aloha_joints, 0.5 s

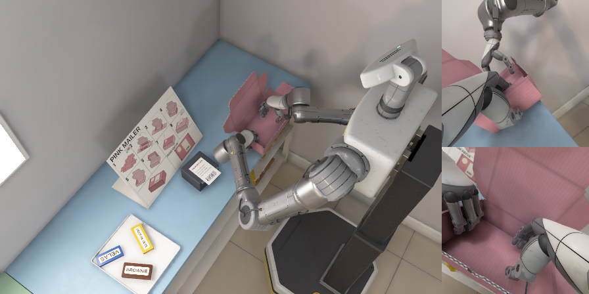R joints 0 19 -34 110 -6 -69 37, 504 -183 848, -1 0 -100, 100 5 -1, 49, tips 13 18 134, 25 84 135, 6 83 135, -11 84 131. L joints 22 19 -42 84 81 -55 -68, 499 -33 806, -2 -37 -93, 5 93 -37, 10, tips 17 -38 132, 25 -64 135, 6 -64 133, -10 -64 130. Torso joints 891. Base. Camera -19 916 2527, 31 -42 -85, -80 -60 1
[0.392, 0.323, -0.742, 1.471, 1.412, -0.958, -1.185, 0.10, 0.017, -0.038, 0.132, 0.025, -0.064, 0.135, 0.006, -0.064, 0.133, -0.010, -0.064, 0.130, -0.007, 0.335, -0.588, 1.923, -0.098, -1.199, 0.648, 0.48, 0.013, 0.018, 0.134, 0.025, 0.084, 0.135, 0.006, 0.083, 0.135, -0.011, 0.084, 0.131, 0.891, 0.000, 0.000, 0.000]

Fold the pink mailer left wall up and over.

[0.392, 0.323, -0.740, 1.469, 1.416, -0.958, -1.190, 0.01, 0.010, -0.071, 0.116, 0.022, -0.042, 0.124, 0.006, -0.056, 0.129, -0.010, -0.060, 0.129, -0.024, 0.315, -0.594, 1.807, -0.134, -1.073, 0.665, 0.48, 0.013, 0.017, 0.134, 0.024, 0.084, 0.135, 0.006, 0.083, 0.135, -0.011, 0.084, 0.131, 0.891, 0.000, 0.000, 0.000]
